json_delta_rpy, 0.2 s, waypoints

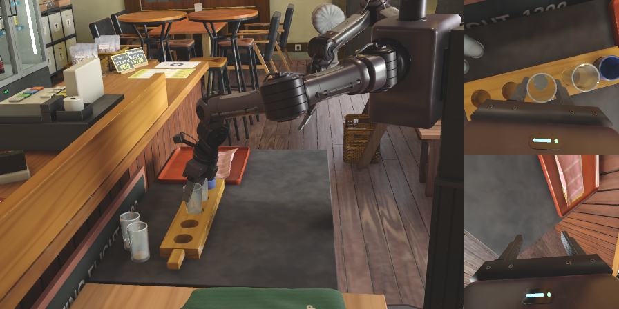R 497 -145 155, 50 1 -87, 87 3 50, 80. L 533 404 86, 37 4 -93, 11 -99 0, 52. Base. Camera -366 1539 744, 52 -78 -35, -84 -54 -5

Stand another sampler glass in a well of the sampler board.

{"right": {"position": {"x": 0.4, "y": 0.1, "z": -0.2}, "rotation": {"roll": 0.1, "pitch": 0.0, "yaw": -0.1}}, "left": {"position": {"x": 0.4, "y": 0.1, "z": -7.2}, "rotation": {"roll": 0.1, "pitch": -0.2, "yaw": 0.0}, "grip": 0.38}}
